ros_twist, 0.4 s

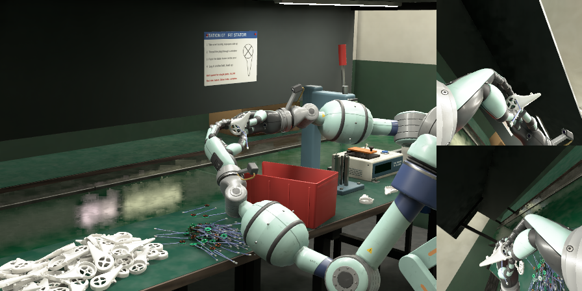R 602 269 272, -31 95 -4, 95 30 -11, 0, tips 12 41 123, 17 55 124, 6 45 63, -10 43 56. L 597 291 262, 31 -87 38, -75 -47 -46, 33, tips 15 -20 125, 23 -68 125, 6 -67 125, -11 -43 56. Camera -509 1371 539, 72 -67 -20, -68 -73 0

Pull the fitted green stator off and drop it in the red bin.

right_twist: {linear: {x: 0.001, y: -0.002, z: 0.003}, angular: {x: 0.00, y: 0.00, z: 0.00}}
right_gripper: {position: 0.000}
right_thumb: {thumb_x: 0.000, thumb_y: 0.000, thumb_z: 0.000}
right_index: {index_x: 0.000, index_y: 0.000, index_z: 0.000}
right_middle: {middle_x: 0.000, middle_y: 0.000, middle_z: 0.000}
right_ring: {ring_x: 0.000, ring_y: 0.000, ring_z: 0.000}
left_twist: {linear: {x: 0.000, y: 0.000, z: 0.000}, angular: {x: 0.00, y: 0.00, z: 0.00}}
left_gripper: {position: 0.010}
left_thumb: {thumb_x: -0.004, thumb_y: -0.002, thumb_z: -0.002}
left_index: {index_x: 0.000, index_y: 0.006, index_z: -0.002}
left_middle: {middle_x: -0.002, middle_y: 0.004, middle_z: -0.002}
left_ring: {ring_x: 0.000, ring_y: 0.000, ring_z: 0.000}
